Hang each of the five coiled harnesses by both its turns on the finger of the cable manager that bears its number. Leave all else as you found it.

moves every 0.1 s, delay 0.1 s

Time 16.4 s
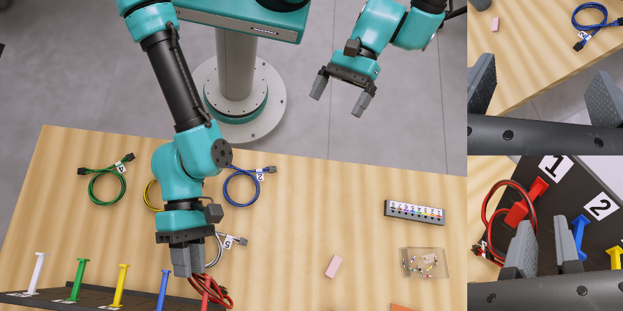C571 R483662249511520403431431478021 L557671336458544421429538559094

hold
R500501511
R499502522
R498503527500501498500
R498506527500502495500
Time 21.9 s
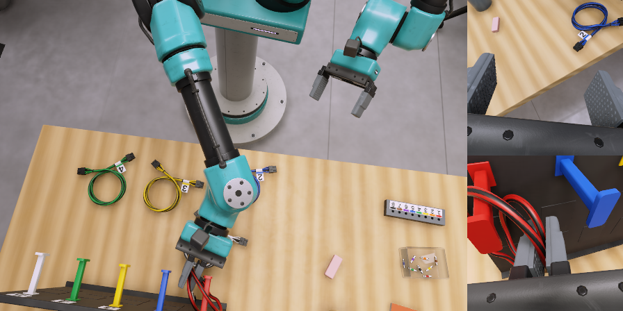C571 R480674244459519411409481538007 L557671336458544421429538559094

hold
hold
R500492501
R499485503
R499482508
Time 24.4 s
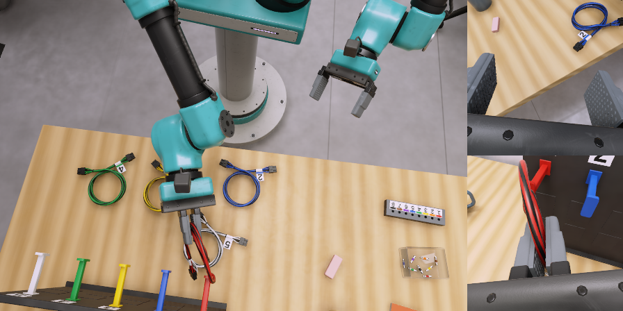C571 R484663263515520403405476480006 L557671336458544421429538559094

R500500500
hold
hold
hold
hold
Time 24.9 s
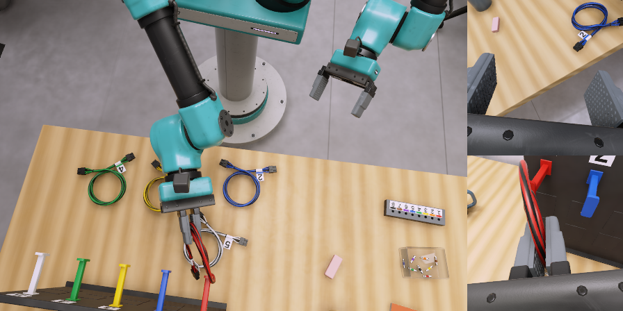C571 R484663263516519403405476480006 L557671336458544421429538559094

R503498508501498501500
R505495515503495503500
R506494514504490504500
R505495508505487505500
R505496503506486506500
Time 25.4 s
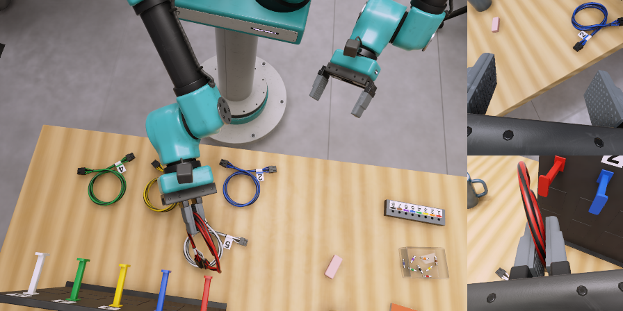C571 R486662268525525406409473468006 L557671336458544421429538559094

R504496500507485507500
R503497498507486509500
R503497497506488511500
R502497496506490513500
R500497494504493515500
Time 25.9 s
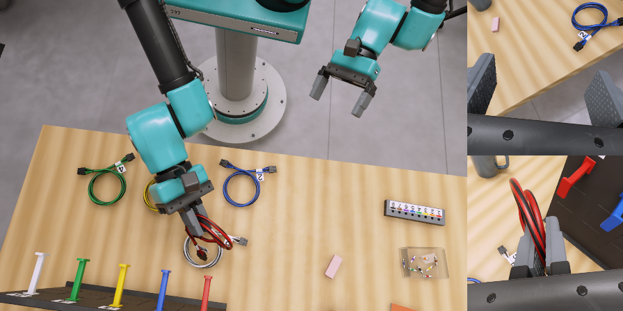C571 R488660267541542419425465444006 L557671336458544421429538559094

R500496493502494516500
R501497494502494517500
R501497494502494517500
R502497494502495516500
R501497494503496515500
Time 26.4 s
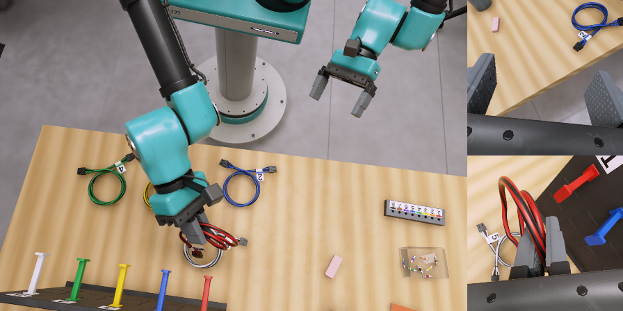C571 R489658264534558426446447434006 L557671336458544421429538559094

R500497495503497514500
R499498496502498511500
R499499497501499508500
hold
hold
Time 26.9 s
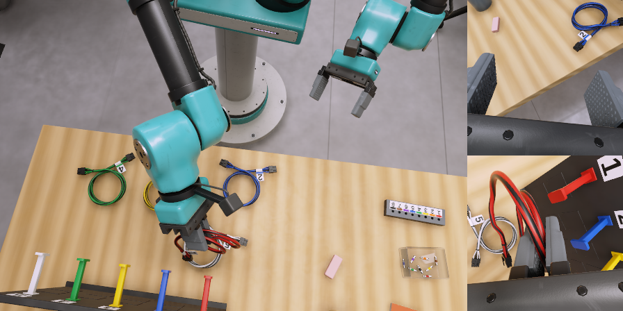C571 R489657261524567429461440430006 L557671336458544421429538559094

hold
hold
hold
hold
hold
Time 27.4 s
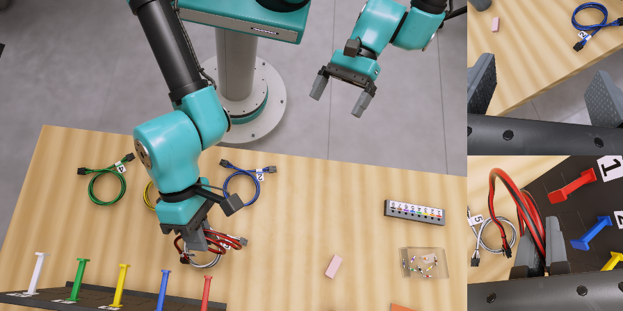C571 R489657261524567429461440430006 L557671336458544421429538559094

hold
hold
hold
hold
hold
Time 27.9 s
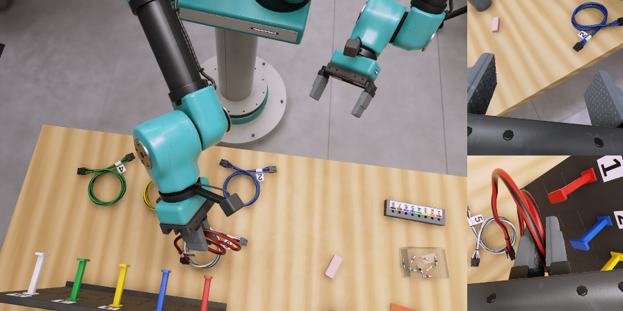C571 R489657261524567429461440430006 L557671336458544421429538559094

hold
hold
hold
hold
R499501491500500501500
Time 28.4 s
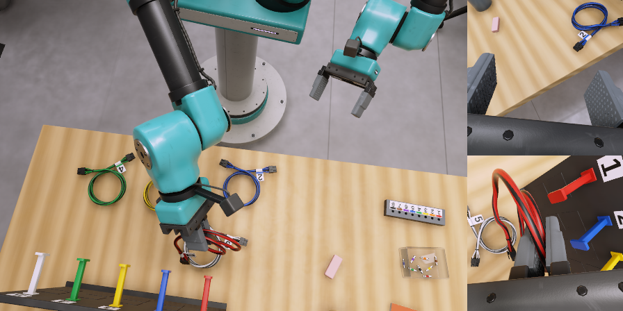C571 R489657261524567429461440430006 L557671336458544421429538559094

R498502481
R498502476
R498501475
R498500476
R497498479
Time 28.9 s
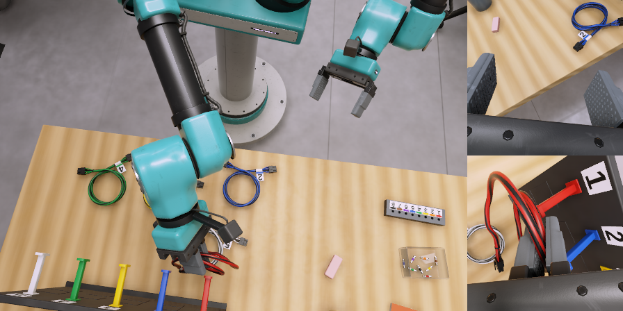C571 R488658250523567429461440430006 L557671336458544421429538559094

R495499480500500499500
R494502481
R493506485
R492508489
R493510493
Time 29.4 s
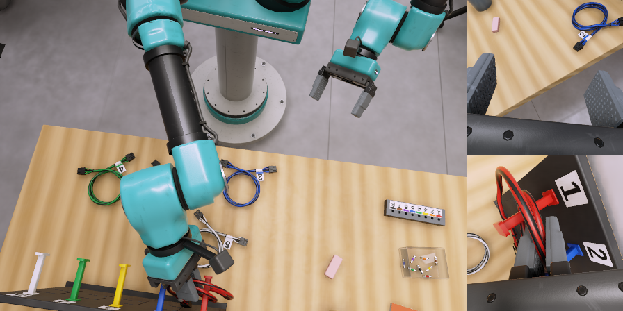C571 R484659241524567429461440430006 L557671336458544421429538559094

R496511496
R498511498
R499511499
R500508499
hold
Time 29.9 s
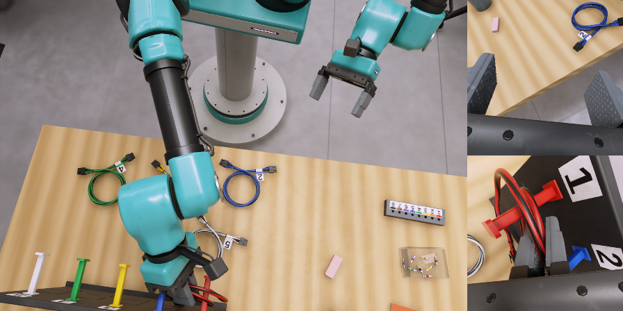C571 R483665239523567429461440430006 L557671336458544421429538559094

hold
hold
hold
hold
hold
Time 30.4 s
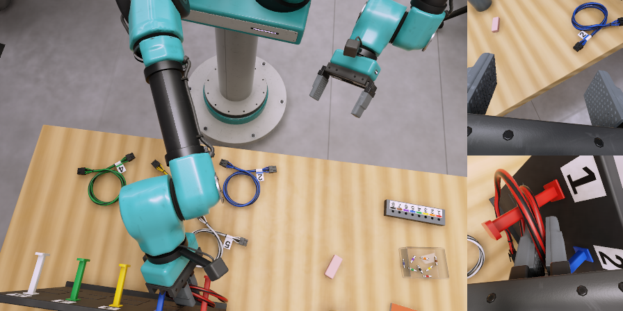C571 R483665239523567429461440430006 L557671336458544421429538559094

hold
hold
hold
hold
R500500500500500500517
hold
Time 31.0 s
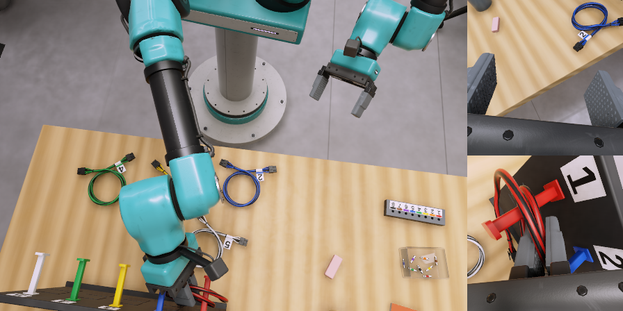C571 R483665239523567429461440430006 L557671336458544421429538559094

hold
hold
hold
hold
R500498504
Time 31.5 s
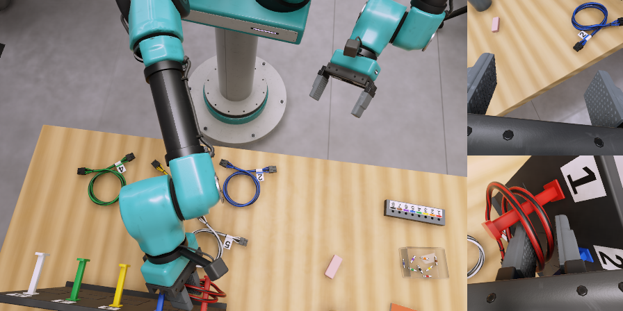C571 R483665239523567429461440430023 L557671336458544421429538559094

R499494510501500501500
R498491516
R498489519
R498488523
R499488528
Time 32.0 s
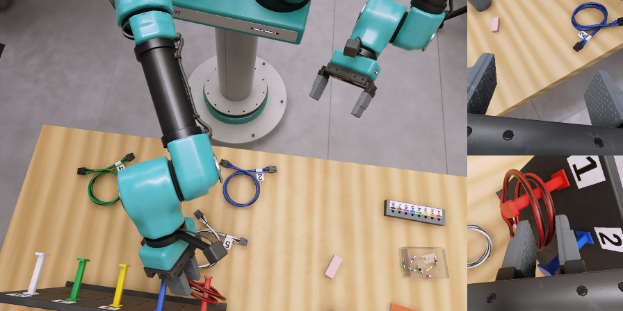C571 R482661246523567430461440430023 L557671336458544421429538559094

R500489528
R500492524500500500500
R501495517
R501498508
hold
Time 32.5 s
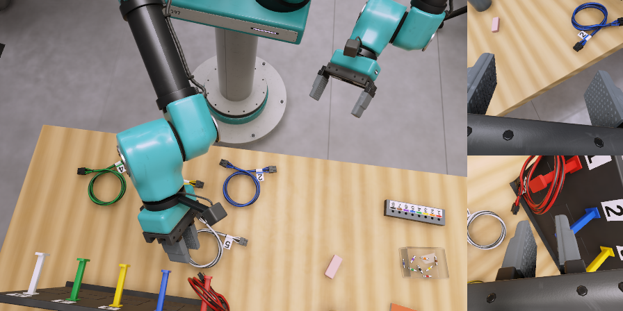C571 R482657258523567429461440430023 L557671336458544421429538559094

hold
hold
hold
hold
hold
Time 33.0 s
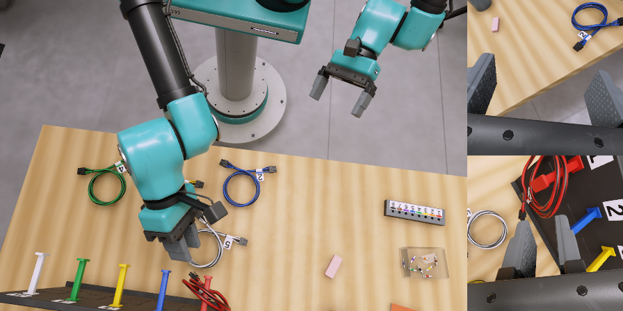C571 R482657259523567430461440430023 L557671336458544421429538559094

hold
hold
hold
hold
hold
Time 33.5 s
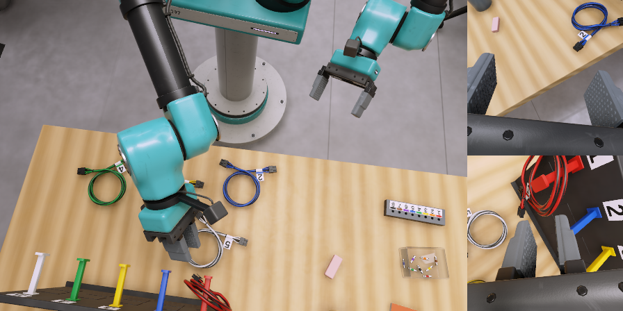C571 R482657259523567430461440430023 L557671336458544421429538559094

hold
hold
hold
hold
R490506505502502498515
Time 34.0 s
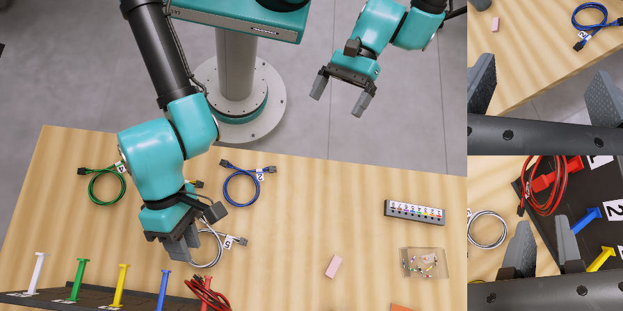C571 R482657259523567430461440430023 L557671336458544421429538559094

R479513511505504496500
R470519516507506495500
R466523519509508494500
R462526521509509494500
R461527522509510493500
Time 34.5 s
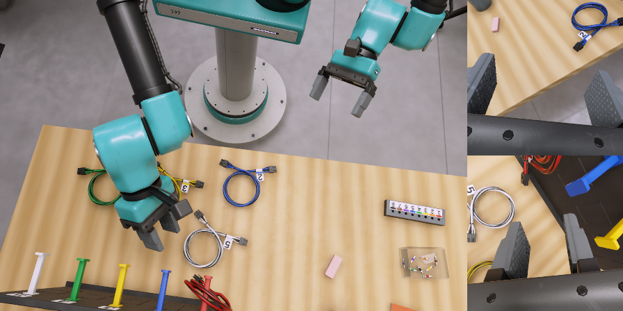C571 R468666266522573435449452429038 L557671336458544421429538559094

R461527522510510493500
R461525521509510493500
R460526522509511493500
R462526521509511493500
R461526521508512493500
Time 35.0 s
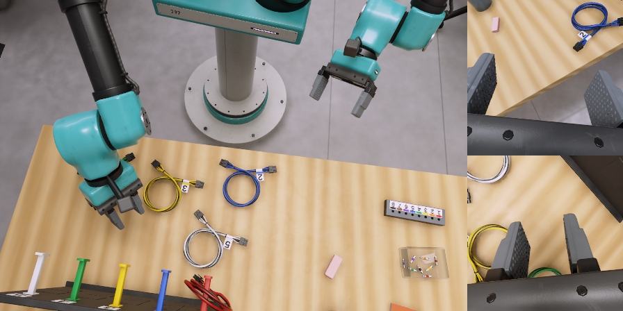C571 R447680278520580444430472434038 L557671336458544421429538559094

R462525521508512493500
R461525522508512493500
R461526521507512494500
R463525520507512494500
R466523519506512494500
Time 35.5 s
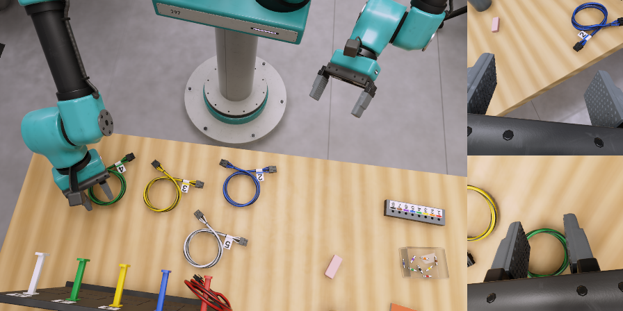C571 R425695290519585451414491450038 L557671336458544421429538559094

R473517515505510495500
R480512511503507496500
R490507506
R496502502501501500500
hold
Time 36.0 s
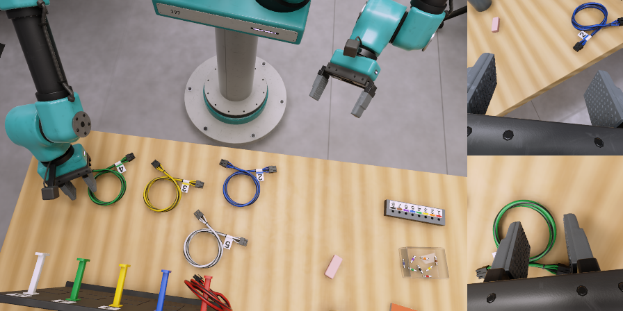C571 R414702296519586454408500462038 L557671336458544421429538559094

hold
R500507499503500501500
R500515497507500503500
R499522496509500504500
R499525496509500505500
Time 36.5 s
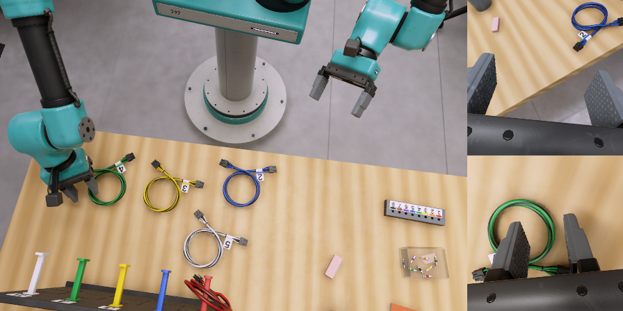C571 R414706295517590460408500462038 L557671336458544421429538559094

R499524497508500504500
R500520498505500502500
R499512499502501501500
R500507500
R501504500501500500462
